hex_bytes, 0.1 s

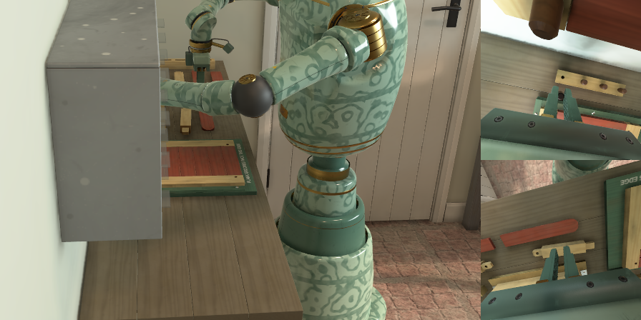R -93 752 2004, 0 100 0, 13 0 -99, 12. L -248 801 1572, -27 96 -3, -13 -1 99, 12. Base. Camera 867, 2 44 90, 100 -4 0

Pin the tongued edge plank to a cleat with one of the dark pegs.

800800800800800800E406B47F87A1800800800FF8800800800
